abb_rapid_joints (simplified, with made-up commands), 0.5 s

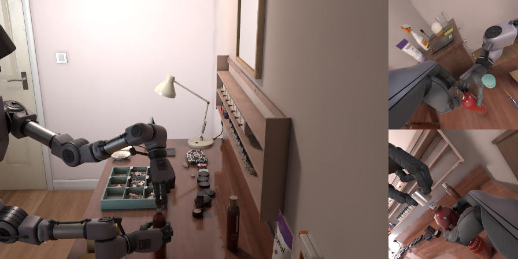R joints 43 -10 53 67 -49 9, 710 57 138, -2 99 -17, 100 2 0, 39, tips 15 20 124, 23 74 125, 5 75 125, -13 75 121, -33 69 109. L joints 68 -12 50 22 -91 -43, 710 58 238, 0 0 -100, -52 85 0, 21, tips 15 -28 124, 22 -63 125, 5 -63 125, -12 -43 56, -28 -40 51. Torso joints 458. Base. Camera 1096 -1046 882, -22 92 -32, 97 23 0
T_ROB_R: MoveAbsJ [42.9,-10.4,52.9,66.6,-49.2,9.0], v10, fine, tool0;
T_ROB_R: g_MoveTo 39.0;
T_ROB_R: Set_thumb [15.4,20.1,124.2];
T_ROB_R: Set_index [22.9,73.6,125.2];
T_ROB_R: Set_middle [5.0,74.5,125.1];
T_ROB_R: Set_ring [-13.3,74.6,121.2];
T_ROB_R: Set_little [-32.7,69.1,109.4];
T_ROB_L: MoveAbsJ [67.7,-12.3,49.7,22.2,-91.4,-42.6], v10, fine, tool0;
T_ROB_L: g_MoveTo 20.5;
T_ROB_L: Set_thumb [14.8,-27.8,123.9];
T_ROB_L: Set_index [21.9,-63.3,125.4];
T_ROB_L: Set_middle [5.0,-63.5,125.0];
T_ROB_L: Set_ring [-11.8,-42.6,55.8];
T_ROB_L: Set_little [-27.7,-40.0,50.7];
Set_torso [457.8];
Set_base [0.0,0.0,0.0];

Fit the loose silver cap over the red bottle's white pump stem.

T_ROB_R: g_MoveTo 24.2;
T_ROB_R: Set_thumb [17.3,44.3,117.6];
T_ROB_R: Set_index [21.9,60.0,122.5];
T_ROB_R: Set_middle [5.0,67.7,123.3];
T_ROB_R: Set_ring [-13.3,71.1,120.5];
T_ROB_R: Set_little [-33.1,69.6,109.4];
T_ROB_L: MoveAbsJ [65.9,-12.5,49.2,21.8,-89.3,-43.5], v50, fine, tool0;
T_ROB_L: g_MoveTo 5.6;
T_ROB_L: Set_thumb [17.2,-51.7,115.5];
T_ROB_L: Set_index [20.9,-49.7,121.4];
T_ROB_L: Set_middle [5.0,-51.5,120.1];
T_ROB_L: Set_ring [-11.6,-42.3,56.1];
T_ROB_L: Set_little [-27.4,-39.7,50.9];
Set_base [0.0,0.2,0.0];
